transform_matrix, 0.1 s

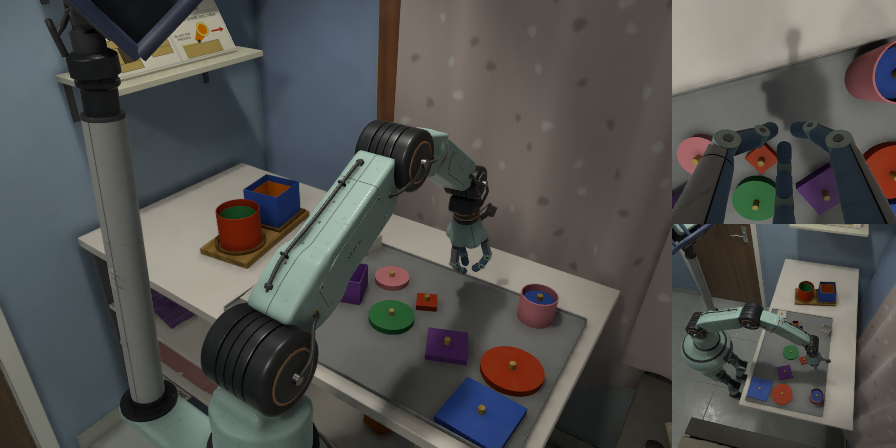R 677 -2 108, 20 -4 -98, -68 -73 -10, 17, tips 0 -16 147, 15 8 147, -14 8 146. Base. Camera -366 -411 862, 68 53 -51, 61 -79 -2
matrix: 0.709 -0.678 0.196 0.677 -0.684 -0.728 -0.044 -0.002 0.173 -0.103 -0.980 0.108; gripper: 0.017; thumb: 0.000 -0.016 0.147; index: 0.015 0.008 0.147; middle: -0.014 0.008 0.146
base: 0.000 0.000 0.000

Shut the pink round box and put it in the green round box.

matrix: 0.748 -0.631 0.206 0.665 -0.639 -0.768 -0.030 0.051 0.177 -0.109 -0.978 0.097; gripper: 0.018; thumb: 0.000 -0.017 0.147; index: 0.015 0.009 0.146; middle: -0.014 0.009 0.147
